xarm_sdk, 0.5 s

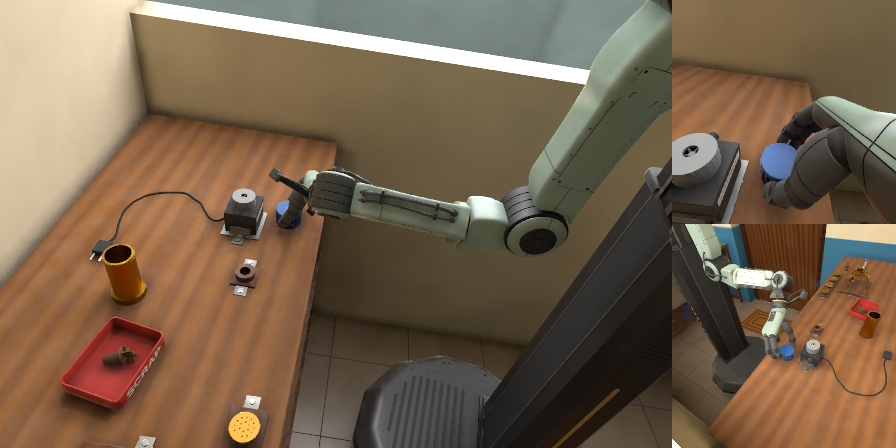R 569 -61 31, 47 -6 -88, -4 -100 4, 55, tips 20 18 149, 30 92 150, 8 93 150, -13 48 80. Camera 332 671 704, 13 -73 -67, -95 -28 11
arm.set_servo_cartesian([568.6, -61.1, 30.9, 177.3, -27.9, -1.3])
arm.set_gripper_position(408)
arm.move_thumb(19.6, 17.9, 148.7)
arm.move_index(30.5, 92.1, 149.8)
arm.move_middle(8.1, 92.5, 149.9)
arm.move_ring(-13.4, 48.4, 79.8)

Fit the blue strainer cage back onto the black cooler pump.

arm.set_servo_cartesian([568.5, -61.1, 30.9, 177.3, -27.9, -1.3])
arm.set_gripper_position(260)
arm.move_thumb(22.6, 54.9, 139.6)
arm.move_index(29.0, 74.2, 146.0)
arm.move_middle(7.1, 74.8, 144.4)
arm.move_ring(-13.4, 48.4, 76.3)
